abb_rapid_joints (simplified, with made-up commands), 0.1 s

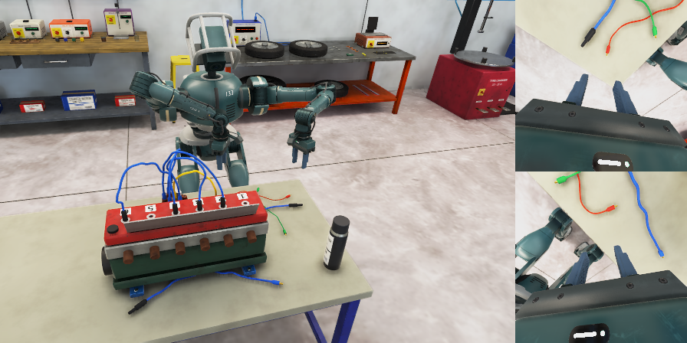R joints 125 15 -118 116 116 -61 24, 345 -19 158, 1 3 -100, 88 -47 0, 46. L joints 110 62 -105 108 99 -90 -22, 433 295 176, 1 1 -100, -92 -39 -1, 46. Torso joints 232. Base. Camera 1606 -260 954, -80 25 -54, 27 96 5
T_ROB_R: MoveAbsJ [124.9,15.0,-117.7,115.5,115.6,-60.8,24.0], v10, fine, tool0;
T_ROB_R: g_MoveTo 46.2;
T_ROB_L: MoveAbsJ [109.7,61.6,-104.6,108.2,98.8,-89.9,-21.9], v10, fine, tool0;
T_ROB_L: g_MoveTo 46.2;
Set_torso [231.9];
Set_base [0.0,0.0,0.0];

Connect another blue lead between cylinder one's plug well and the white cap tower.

T_ROB_R: MoveAbsJ [122.3,14.1,-121.6,110.0,117.1,-67.5,13.2], v300, fine, tool0;
T_ROB_L: MoveAbsJ [107.6,54.1,-107.2,104.5,95.3,-92.3,-24.3], v300, fine, tool0;
Set_torso [232.9];
Set_base [-0.1,-0.1,0.0];
